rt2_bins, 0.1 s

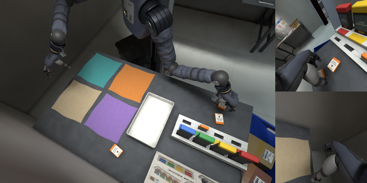R 623 21 200, 0 0 -100, 100 0 0, 96, tips 15 -12 123, 21 106 124, 4 106 125, -13 107 122, -28 104 102. L -101 659 101, 1 0 -100, 51 -86 0, 39, tips 15 -9 125, 15 -84 125, 6 -44 74, -10 -40 66, -21 -39 60. Base. Camera 425 732 891, -18 -45 -88, -88 48 -6

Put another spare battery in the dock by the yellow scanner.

0 128 128 128 128 128 128 0 128 128 128 128 128 128 128 128 128 128 128 128 128 128 128 122 127 126 122 140 128 150 128 128 128 128 128 128 128 128 128 128 128 128 128 128 128 128 128 128
